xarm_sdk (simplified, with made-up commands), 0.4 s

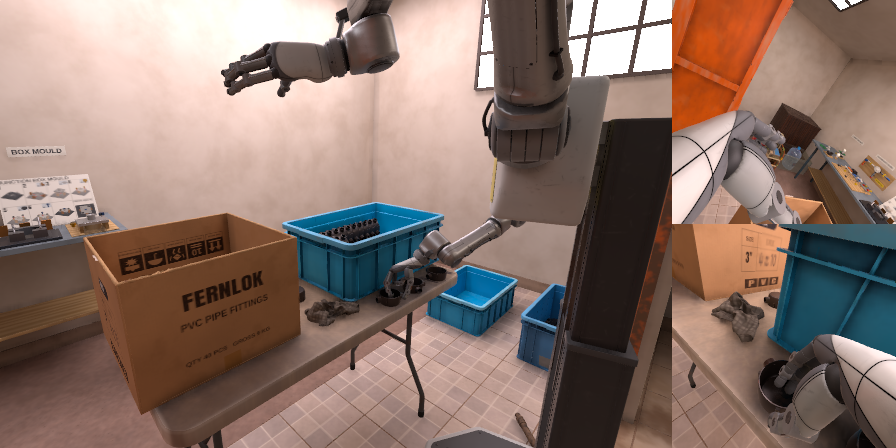R 422 -166 38, -3 37 -93, 100 7 0, 32, tips 14 26 134, 25 74 136, 7 74 135, -11 43 71. L 538 378 706, 92 -14 -37, -19 -98 -8, 104, tips 9 10 133, 25 -112 135, 7 -113 135, -11 -113 131. Base. Camera 60 908 612, 48 -84 -26, -87 -50 -1
right.set_servo_cartesian([421.8, -166.3, 38.2, -179.9, -21.6, 93.9])
right.set_gripper_position(261)
right.move_thumb(14.5, 25.9, 134.3)
right.move_index(25.5, 73.7, 135.5)
right.move_middle(7.0, 74.1, 135.1)
right.move_ring(-11.1, 43.0, 70.9)
left.set_servo_cartesian([537.6, 378.2, 705.6, -167.2, -67.5, -22.6])
left.set_gripper_position(850)
left.move_thumb(8.8, 9.9, 133.1)
left.move_index(24.9, -112.5, 134.8)
left.move_middle(6.5, -112.5, 135.3)
left.move_ring(-11.3, -113.1, 131.3)
base.move(0.0, 0.0, 0.0)

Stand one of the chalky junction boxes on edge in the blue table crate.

right.set_servo_cartesian([421.7, -166.4, 27.6, -180.0, -21.6, 93.9])
right.set_gripper_position(138)
right.move_thumb(15.9, 33.3, 134.3)
right.move_index(25.5, 64.5, 135.6)
right.move_middle(7.0, 65.8, 135.1)
left.set_servo_cartesian([537.5, 378.0, 705.9, -167.1, -67.5, -22.7])
base.move(0.1, -0.1, 0.0)
